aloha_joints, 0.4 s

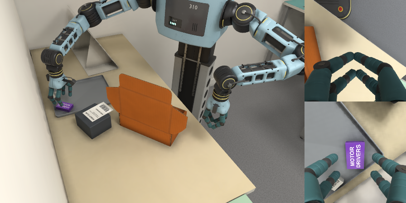R joints 56 54 -68 68 74 -76 -2, 522 -409 68, 0 0 -100, 97 24 0, 59, tips 19 -38 131, 19 37 131, -19 37 131, -19 -38 131. L joints 42 74 -60 127 70 -84 -38, 359 275 131, 0 0 -100, -1 100 0, 0, tips 18 4 130, 19 -9 131, -19 -5 131, -19 8 130. Torso joints 752. Base. Camera 1128 409 858, -67 -36 -65, -50 86 3
[0.729, 1.289, -1.054, 2.221, 1.220, -1.461, -0.666, 0.00, 0.018, 0.004, 0.130, 0.019, -0.009, 0.131, -0.019, -0.005, 0.131, -0.019, 0.008, 0.130, 0.972, 0.948, -1.190, 1.189, 1.299, -1.332, -0.031, 0.53, 0.019, -0.038, 0.131, 0.019, 0.037, 0.131, -0.019, 0.037, 0.131, -0.019, -0.038, 0.131, 0.752, 0.000, 0.000, 0.000]

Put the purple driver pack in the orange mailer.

[0.729, 1.290, -1.054, 2.221, 1.220, -1.461, -0.666, 0.00, 0.018, 0.002, 0.130, 0.019, -0.005, 0.129, -0.019, -0.001, 0.129, -0.019, 0.004, 0.128, 0.915, 0.875, -1.201, 1.070, 1.280, -1.241, -0.073, 0.52, 0.019, -0.037, 0.131, 0.019, 0.038, 0.131, -0.019, 0.038, 0.131, -0.019, -0.038, 0.131, 0.752, 0.000, 0.000, 0.000]
